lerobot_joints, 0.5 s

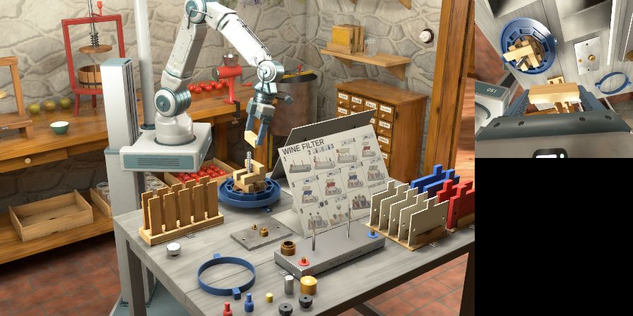R joints 25 19 -9 109 -13 61 -53, 392 -269 272, -25 -12 -96, 44 -90 0, 93. Torso joints 602. Base. Camera 531 -1991 882, -11 92 -37, 99 10 -2
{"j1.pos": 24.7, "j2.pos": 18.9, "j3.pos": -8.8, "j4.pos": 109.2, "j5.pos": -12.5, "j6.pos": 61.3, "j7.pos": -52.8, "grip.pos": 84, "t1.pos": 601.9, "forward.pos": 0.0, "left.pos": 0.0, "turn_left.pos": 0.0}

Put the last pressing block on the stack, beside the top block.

{"j1.pos": 24.8, "j2.pos": 19.2, "j3.pos": -8.8, "j4.pos": 108.9, "j5.pos": -12.5, "j6.pos": 61.3, "j7.pos": -52.9, "grip.pos": 76, "t1.pos": 601.9, "forward.pos": -94.6, "left.pos": -9.4, "turn_left.pos": 11.7}
